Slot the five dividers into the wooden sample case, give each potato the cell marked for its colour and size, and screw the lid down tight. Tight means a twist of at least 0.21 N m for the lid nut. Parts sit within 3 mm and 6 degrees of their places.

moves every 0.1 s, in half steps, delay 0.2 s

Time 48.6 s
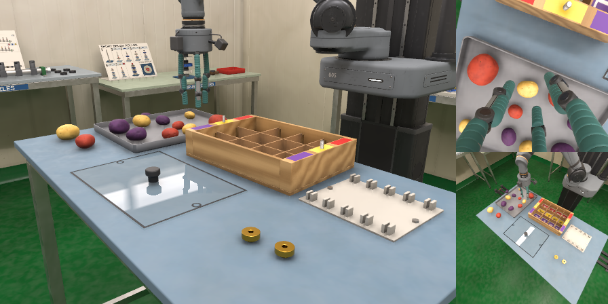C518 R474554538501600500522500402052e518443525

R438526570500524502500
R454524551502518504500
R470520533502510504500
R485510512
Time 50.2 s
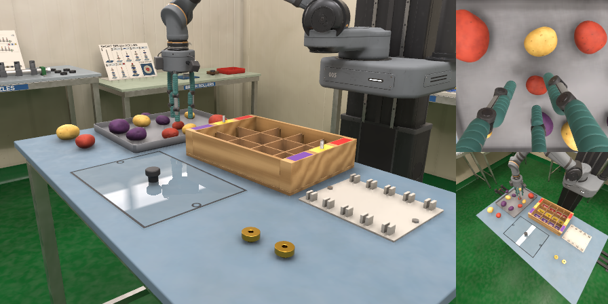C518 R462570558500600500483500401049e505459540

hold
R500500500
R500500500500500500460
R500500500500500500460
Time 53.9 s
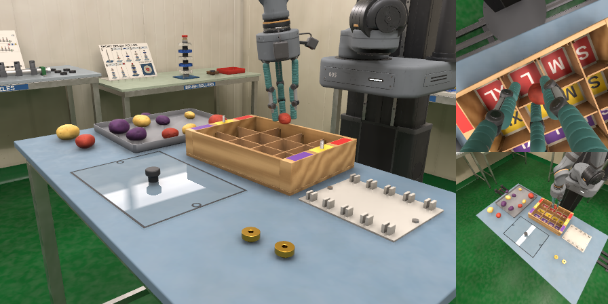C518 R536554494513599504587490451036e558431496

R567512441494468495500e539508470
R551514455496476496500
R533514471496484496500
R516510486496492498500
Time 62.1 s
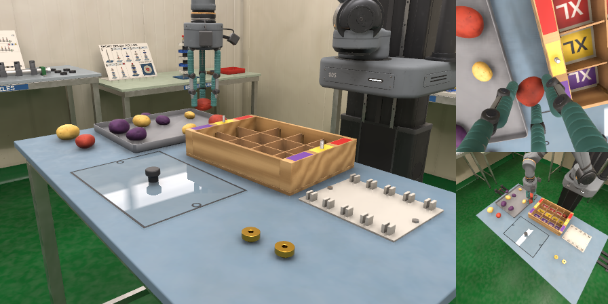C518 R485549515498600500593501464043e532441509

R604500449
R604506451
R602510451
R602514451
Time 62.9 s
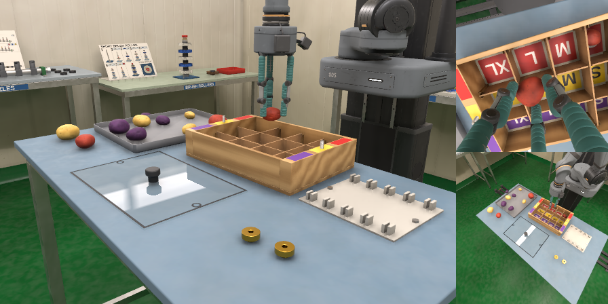C518 R529551493499600500593501464043e564431497

R564540471
R534542482
R513538493500500498514
R502522498500500498505
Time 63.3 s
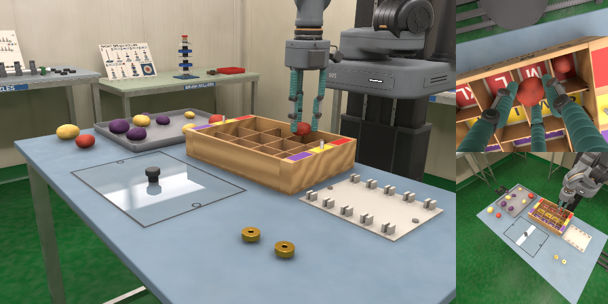C518 R545559485500600500593501464043e572432492

R500508500498500500500
hold
hold
hold
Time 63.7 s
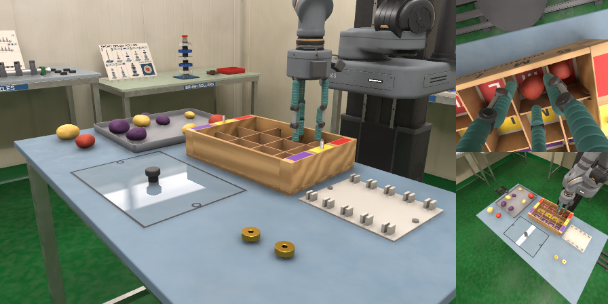C518 R546564485500600500593500464048e568435490

hold
R498480502500498500500
R495462508500496500505e536484516
R483462526500488500500e535490526
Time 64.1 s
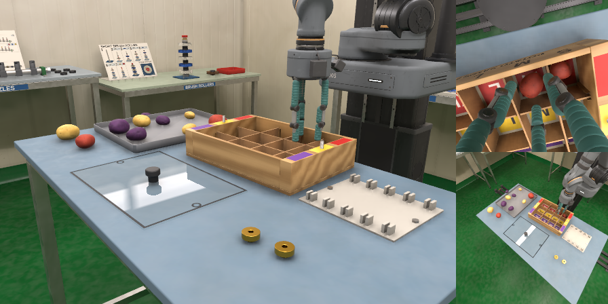C518 R546563485500600500593500464048e568435491

R469472545500476500500
R457484560502470500500
R448492567502466500500
R448496569502464500500
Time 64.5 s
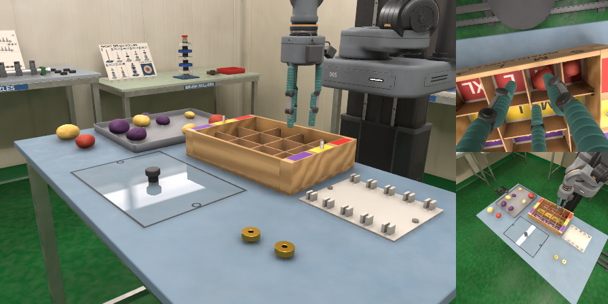C518 R541556492500600499597500476048e574432495

R450498569502464500500
R452500571502464500500
R450502571500464500500
R450504567500466500500
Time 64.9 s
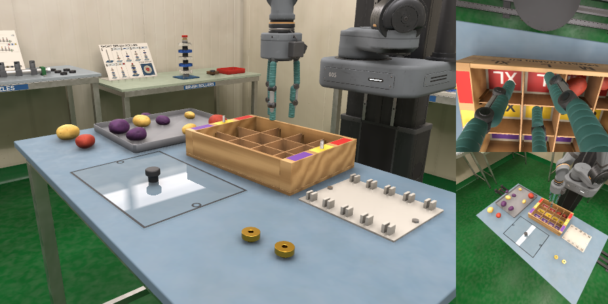C518 R530555507500600500600500502053e566433502

R455504563502468502500
R465504548502474502500
R476502534502482500500
R488500517
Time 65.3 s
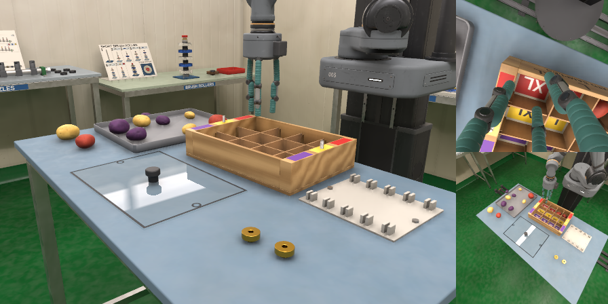C518 R520556521500600499596500526053e557435509

hold
R500500500500500502500
hold
hold
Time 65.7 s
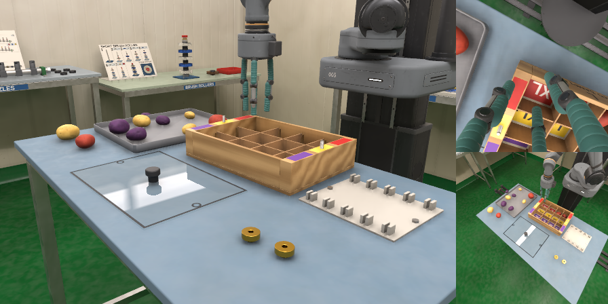C518 R518556524500600500595500532053e554436511

B500499500
B500494500
B499485500
B499474500
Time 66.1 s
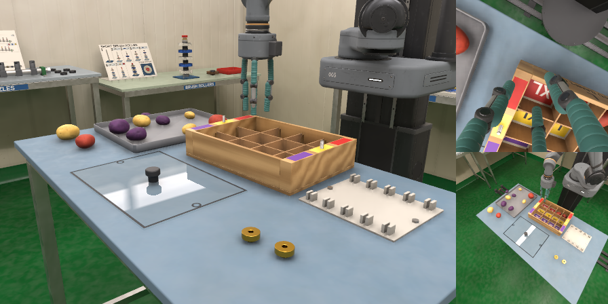C518 R518556524500600500595500532053e554436512

B500464500
B500455500
R498502500 B499447500
B499440499
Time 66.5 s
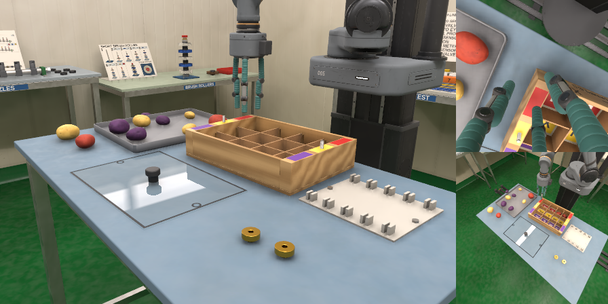C518 R510556534499600500595501532053e548436519

B499436499
B499433500
B500432500
B500433500
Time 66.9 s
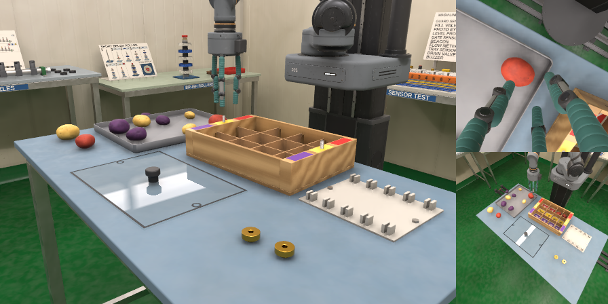C518 R494556554500600500595500532053e532436539

B499435500
B499439500
B499445500
B499452499
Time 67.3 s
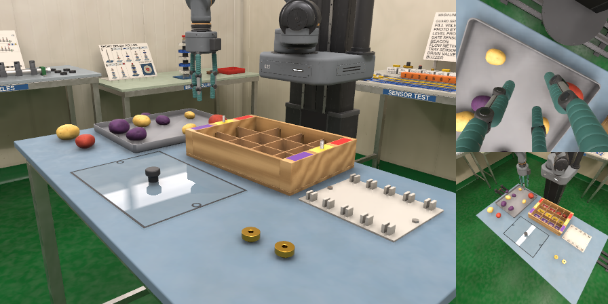C518 R476556577500600500595500532053e514436562

B500461499
B500470500
B500481500
B500491500
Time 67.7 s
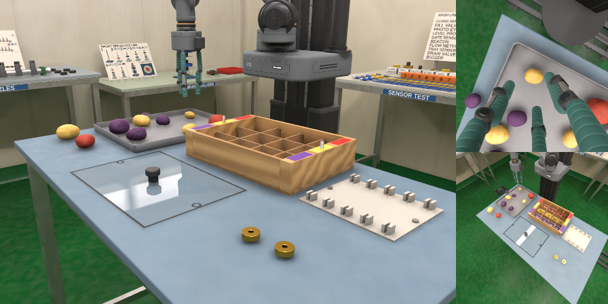C518 R463556593500600499595500532053e500436579

hold
hold
hold
hold
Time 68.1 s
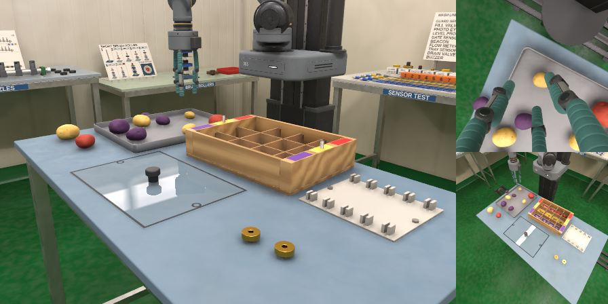C518 R462556595500600499595500532053e497436583

R500526498
R503554492
R503566490
R503564492
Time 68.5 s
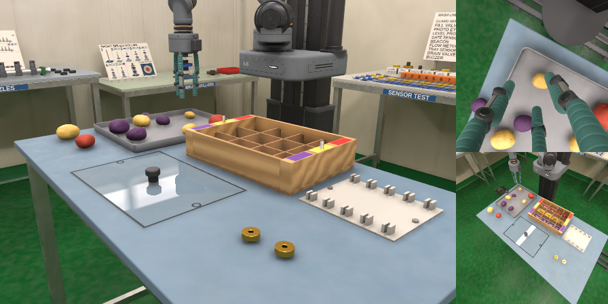C518 R462560595500600500595500532053e496437583

R502554496
R502540498
R500522498
hold
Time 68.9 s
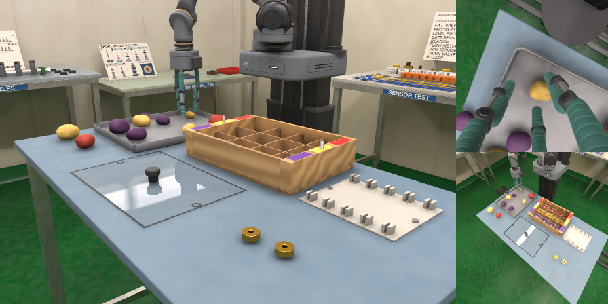C518 R462573593500600500595500532053e488445585

hold
R500498500500500500460
R500500500500500500460
R498502500500500500460
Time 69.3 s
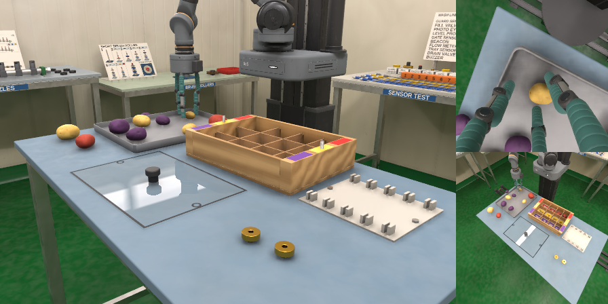C518 R462574593500600500595500532053e487447585

R500502500500500500460
R500500500500500500460
R500500500500500500490
R500500500500500500490
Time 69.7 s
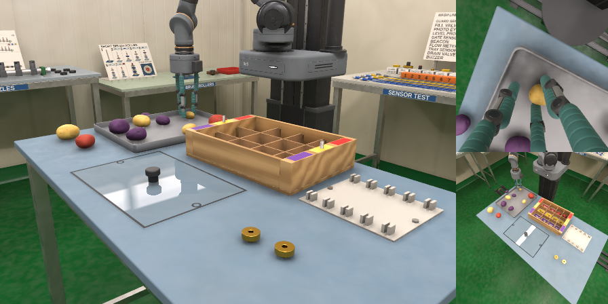C518 R462575593500600500595500532038e486447585

R500500500500500500490
hold
hold
hold
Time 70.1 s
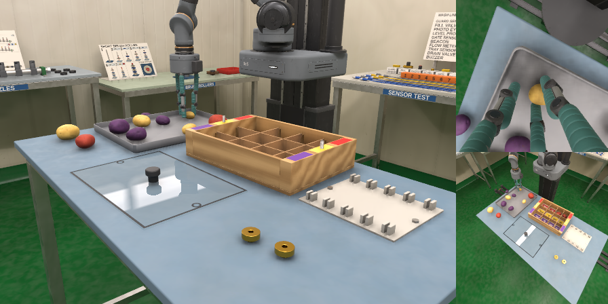C518 R462575593500600500595500532037e486447585

hold
hold
hold
R502500498
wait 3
R505474492
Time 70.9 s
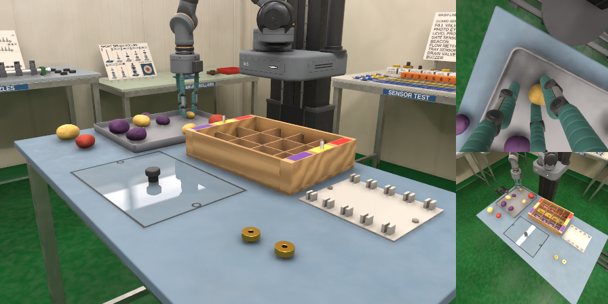C518 R462575593500600500595500532037e487447585

R512448479500502500500
R529438455500504500500
R544442432498508498500
R553452417498510496500
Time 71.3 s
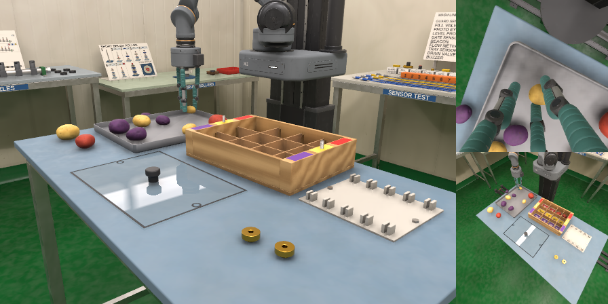C518 R464567590499600500595501531037e491443583

R558464410498510496500
R559474406498510496500
R559480404498510498500
R561484404496512498500
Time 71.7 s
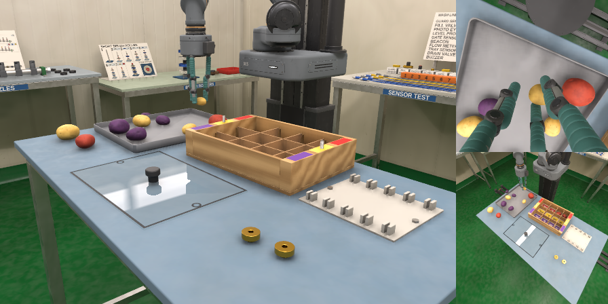C518 R475558572500600500597500524037e505435572

R561488404496512498500
R561490404496510496500
R561494402498510496500
R561496402498512498500e544508463
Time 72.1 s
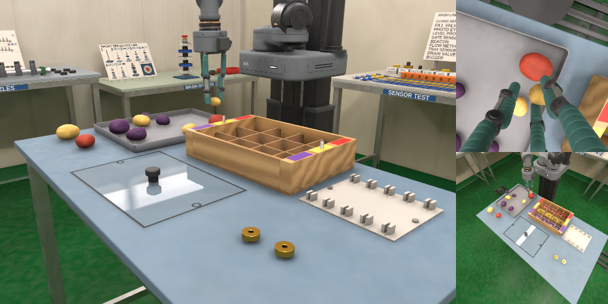C518 R488554551501600499599499515037e518432563

R561496402496512498500e546512467
R563496404496510498500e538512464
R561498404496510498500
R559502402496512496500
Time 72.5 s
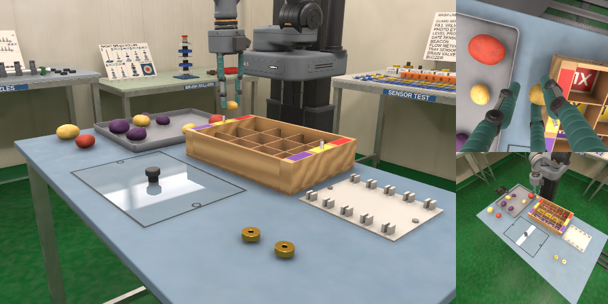C518 R500553531503600499600497507037e527433555

R559504402496512496500
R561504400496510498500
R561504402496510498500
R561506402498512496500
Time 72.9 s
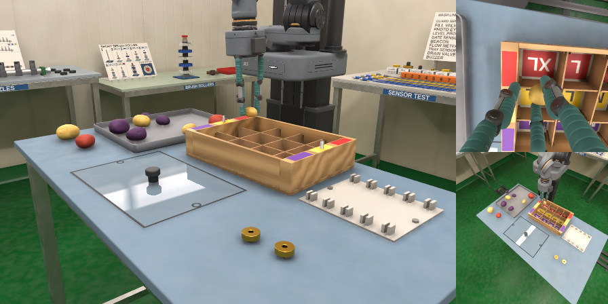C518 R513554510504600498600496498036e533436545

R561506402498512496500
R559508402496512498500
R561510402496512498500
R559512404496510496500
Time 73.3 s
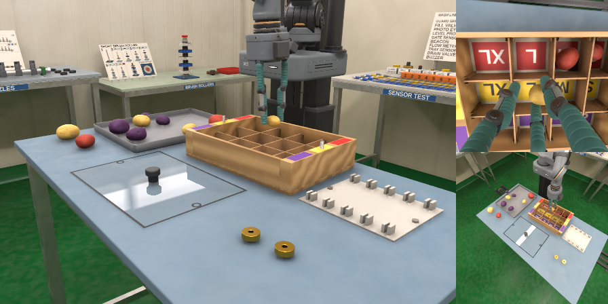C518 R526555489506600498599494490037e539441534

R554514409496510496500e523548452
R542516430496508498500
R529516453496506498500
R513510475
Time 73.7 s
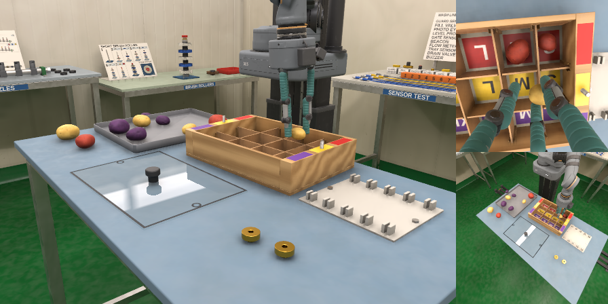C518 R538557470507600497598493482036e544450522

R501504490
hold
hold
R498516500
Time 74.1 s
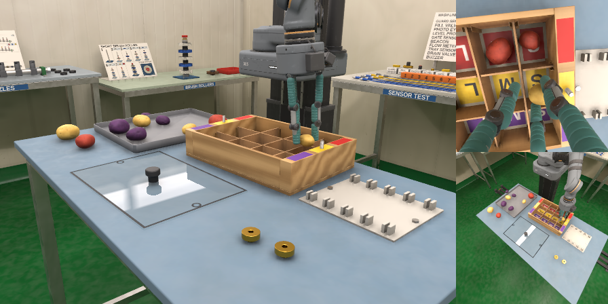C518 R540559465508600495598491480036e545454518

R496532500
R496540500
R498538498
R500534500
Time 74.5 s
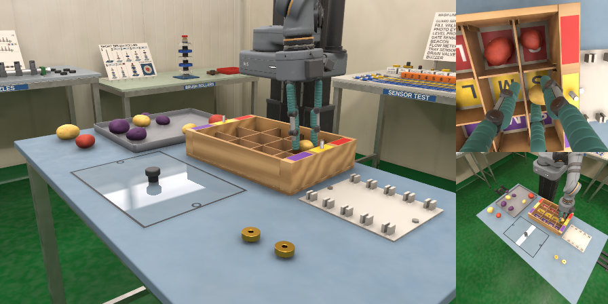C518 R540564465508600496598491481037e545456517

R500528500500500502514
R500518500500500502507
hold
R500502500
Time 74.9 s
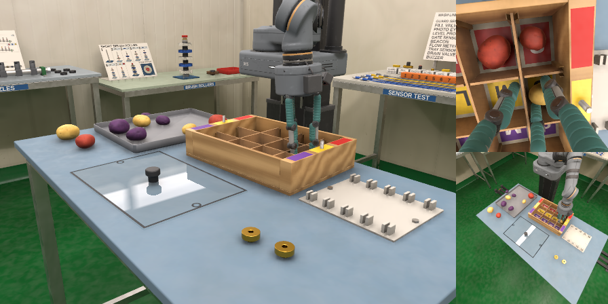C518 R540570465507600496598492480040e544460514

hold
hold
hold
R500472500
R498444502
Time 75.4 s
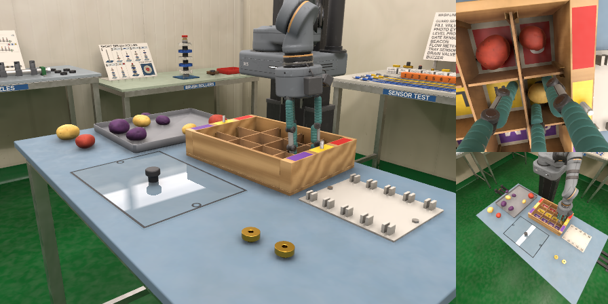C518 R540571465507600495598492480044e545461514

R487426505
R471424511502502500522
R444434518502504500500
R419450525502506500500
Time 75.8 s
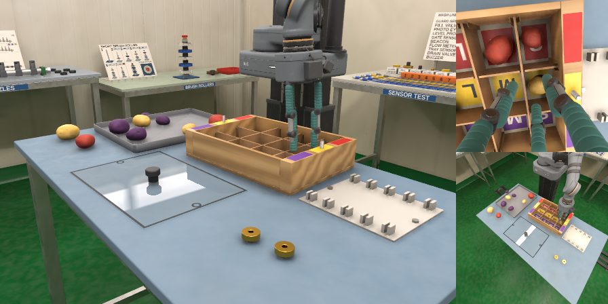C518 R539561466507600495598492480044e545455518

R402464532502506500500
R398476533502508500500
R398486535504508500500
R396490533504508502500e444498512
